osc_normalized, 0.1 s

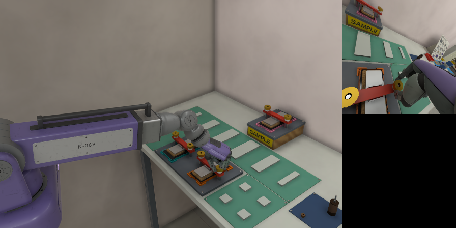R 668 24 61, 1 0 -100, 88 -48 1, 3, tips 7 31 121, 19 64 123, 7 33 70, -8 28 65, -17 31 57. Base. Camera 274 -715 766, 26 83 -50, 94 -34 -7

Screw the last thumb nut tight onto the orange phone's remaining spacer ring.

[0.006, 0.001, 0.001, 0.013, 0.004, 0.000, 0.93, 0.000, 0.000, 0.000, 0.000, 0.000, 0.000, 0.000, 0.000, 0.000, 0.007, 0.005, 0.001, 0.000, 0.000, 0.000, 0.000, 0.000, 0.000]
